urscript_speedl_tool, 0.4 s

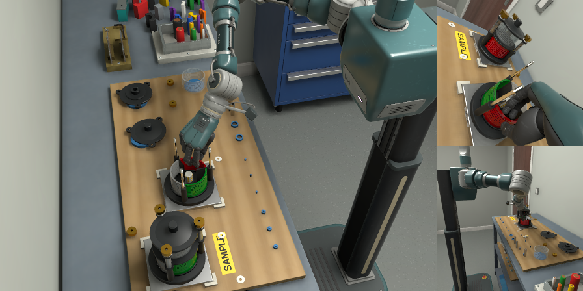R -60 990 874, -14 99 -1, -56 -8 -82, 12, tips 14 33 124, 23 60 126, 6 60 125, -10 41 61, -22 40 55. Base. Camera 1088, 0 73 68, 100 0 0

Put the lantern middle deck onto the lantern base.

speedl(in_tool([-0.010, 0.007, -0.092, 0.00, 0.00, 0.00]), a=5)
rq_move(223)
set_thumb([0.000, 0.000, 0.000])
set_index([0.000, 0.000, 0.000])
set_middle([0.000, 0.000, 0.000])
set_ring([0.000, -0.001, 0.007])
set_little([0.000, -0.001, 0.005])
set_base([0.000, 0.000, 0.000])
